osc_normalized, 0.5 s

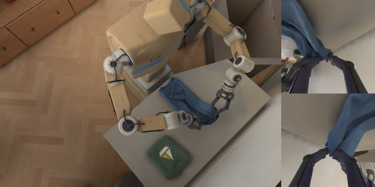R 536 -70 837, 46 52 -72, -75 66 -1, 0, tips 0 -3 146, 0 13 147. L 551 45 853, 41 -57 -71, 82 58 0, 0, tips 0 3 145, 0 -13 145. Base. Camera 419 -417 1941, -22 17 -96, 65 76 -2

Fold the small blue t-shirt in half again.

[-0.309, -0.024, 0.211, -0.006, 0.001, 0.443, 1.00, 0.000, 0.000, 0.000, 0.000, 0.000, 0.000, -0.350, 0.016, 0.238, 0.004, -0.006, -0.404, 1.00, 0.000, 0.000, 0.000, 0.000, 0.000, 0.000, 0.000, 0.000, 0.000]
